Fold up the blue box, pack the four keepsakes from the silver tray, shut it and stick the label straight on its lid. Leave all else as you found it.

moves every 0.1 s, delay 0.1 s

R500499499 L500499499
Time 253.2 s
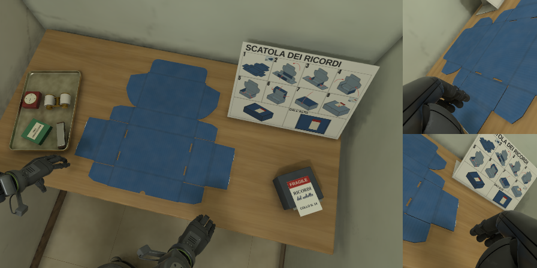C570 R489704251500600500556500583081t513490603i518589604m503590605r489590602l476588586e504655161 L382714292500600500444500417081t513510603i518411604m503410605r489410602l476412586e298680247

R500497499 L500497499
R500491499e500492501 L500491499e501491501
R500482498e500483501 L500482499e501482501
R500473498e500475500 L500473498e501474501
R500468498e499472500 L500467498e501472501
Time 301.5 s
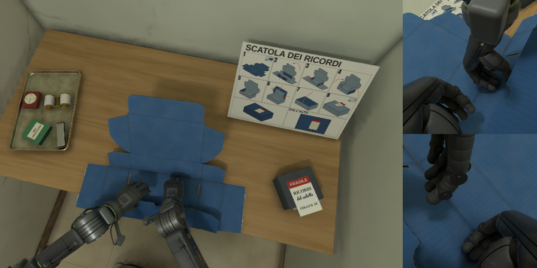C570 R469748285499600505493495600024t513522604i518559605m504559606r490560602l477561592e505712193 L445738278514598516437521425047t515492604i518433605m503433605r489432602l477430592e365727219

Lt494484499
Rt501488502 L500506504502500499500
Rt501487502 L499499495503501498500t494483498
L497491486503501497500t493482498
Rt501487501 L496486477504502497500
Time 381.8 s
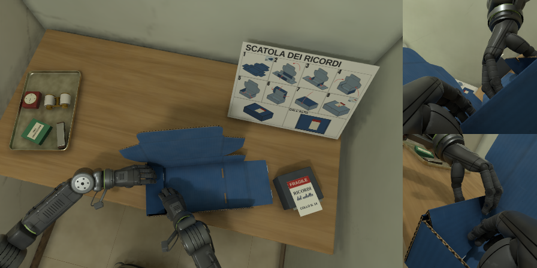C570 R466740272470595509462480590070t512498604i518580606m504581605r489582602l477582589e519710180 L451735291558581507419558490031t513483604i517439605m503439605r490439603l477437592e355713235

Rt500499500 L501508499
Ri501500499 L500504499500500503500
hold
hold
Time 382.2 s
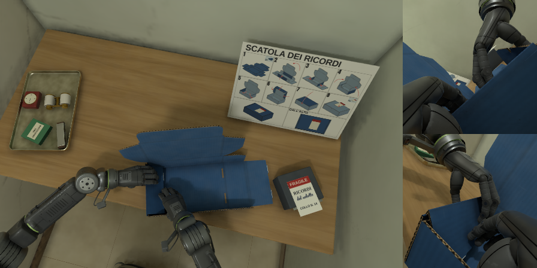C570 R466740272470595509462480590071t512497604i518580606m504581605r489582602l477582589e519710180 L452738291552585507415552489031t513483604i517439605m503439605r490439603l477437592e356712236

Rt500501501 Lt500499500
L500500499i501500500m500501500
L501502499500500503500
Rt501502500i500500501 L502504499499500507500
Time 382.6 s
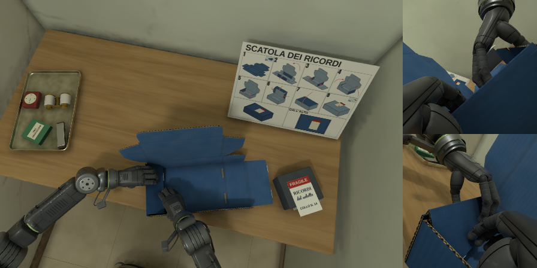C570 R466740272470595509461480590072t512496605i518581605m504581605r489582602l477582589e519710180 L452739291551586507415552489032t513483604i517439605m503438605r490438603l477437592e356712236

Ri499500501 L502506500499500509500i500501500
R500498499 L502507500499500510500
R505490496500500499500 L502506500499500510500r499500499
R508480492500500498500 L501506499499500509500
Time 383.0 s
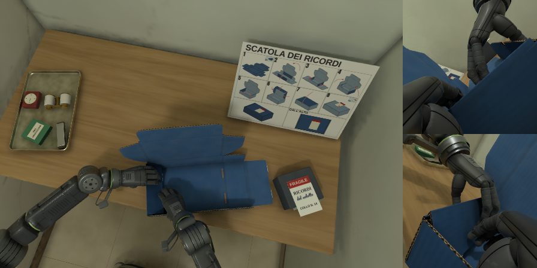C570 R466740272470595509461480590070t513498605i518581606m504581605r489582602l477582589e519710180 L452740292543590506411544489032t513483604i518438605m503438605r490438603l477437592e358710238

R503473488499500492500 L501505499499499509500m501502499
R495471485498501486500 L501506499499500508500r500501500
R484471484498502481500 L500503499499500506500i499502499
R481473486498503480500
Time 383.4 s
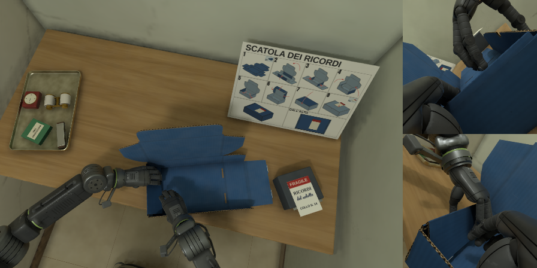C570 R467732269478597508460483590070t513498605i517581606m504581605r489582602l477582589e522706180 L453742292533594505407534488032t512483604i518438606m504438605r489438602l477437592e360707241

R484481490499502485500
R491490495499501492500 L499501500i500502500m499503500
hold
hold
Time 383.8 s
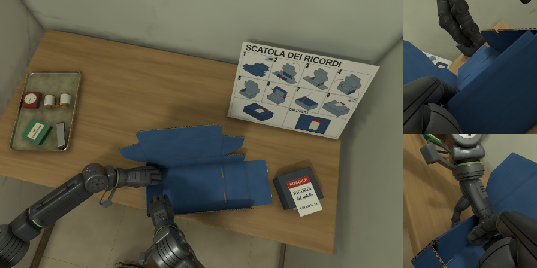C570 R463726265497600507460492591070t513498605i517581606m504581605r489582602l477582589e521704186 L452743291531595504406531488032t512483604i517439605m504438605r489438602l477437592e360706241

Lt500498500r501501500
Lt501493500i500503500l500501500
L499501499500500503500t502480495i500510498m500505499r500502500l500505500
L498503499499500507500t503468488i500516495m500509497r500504499
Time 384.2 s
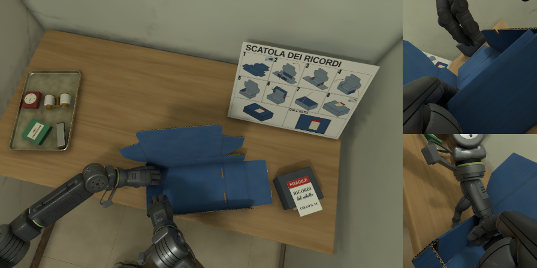C570 R463725265497600507460493591070t513498605i517581606m504581605r489582602l477582589e521704186 L452743292531595504406531488031t513482605i517439605m503439605r490439602l477437592e361706241

L499503499499500509500t504465485i500518494m501510497r500505499
L499503499499500510500i499519494m501512496r500506499l500502500
L499501499499500510500t503474488i499519494m501511496r500506499l500505499
L498501499499500510500i499518494m500511497r500505499l500504499
